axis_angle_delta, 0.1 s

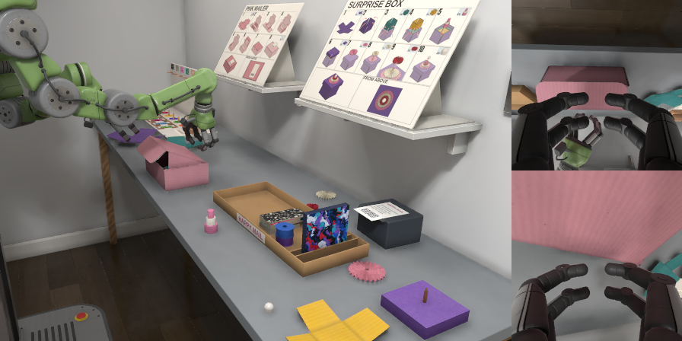R 602 19 101, 2 33 -94, -37 88 30, 21, tips 18 -18 130, 18 18 131, -18 18 130, -18 -18 131. L 374 39 156, 59 1 -81, -1 100 0, 20, tips 19 18 130, 18 -18 131, -18 -18 130, -18 18 131. Base. Camera 93 -1421 533, 43 84 -33, 89 -45 1

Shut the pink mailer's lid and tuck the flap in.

right position: -0.2 0.0 -0.6; gripper: 2.1; thumb: 0.0 0.0 0.0; index: 0.0 0.0 0.0; middle: 0.0 0.1 0.0; ring: 0.0 0.0 0.0
left position: 0.7 -0.5 -2.1; rotation: 0.00 -1.00 0.03 8.1; gripper: 2.0; thumb: 0.0 0.1 0.0; index: 0.0 0.0 0.0; middle: 0.0 0.0 0.0; ring: 0.0 0.0 0.0
base: 0.0 0.0 0.0
